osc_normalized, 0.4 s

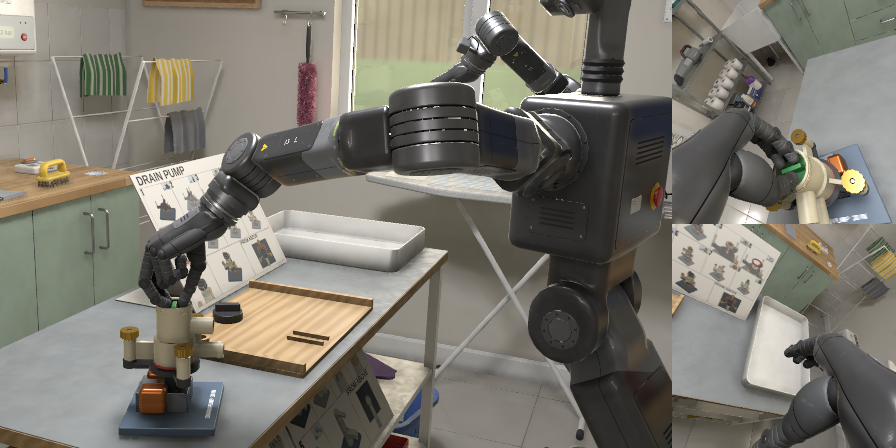R 392 -190 370, 0 0 -100, 100 0 0, 96, tips 15 -12 123, 21 106 124, 4 106 125, -13 107 122, -28 104 102. L 354 593 177, 4 0 -100, -60 -80 -2, 9, tips 14 -34 124, 25 -57 126, 6 -59 124, -10 -43 56, -22 -42 51. Base. Camera -451 1282 539, 59 -77 -23, -79 -61 4

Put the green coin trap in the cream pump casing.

[0.000, 0.000, 0.000, 0.000, 0.000, 0.000, -1.00, 0.000, 0.000, 0.000, 0.000, 0.000, 0.000, 0.000, 0.000, 0.000, 0.000, 0.000, 0.000, 0.000, 0.000, 0.000, 0.000, -0.002, 0.070, 0.000, 0.000, 0.000, 0.76, 0.000, 0.000, 0.000, 0.000, 0.000, 0.000, -0.006, -0.004, 0.002, 0.000, 0.000, 0.000, 0.000, 0.000, 0.000, 0.000, 0.000, 0.000]
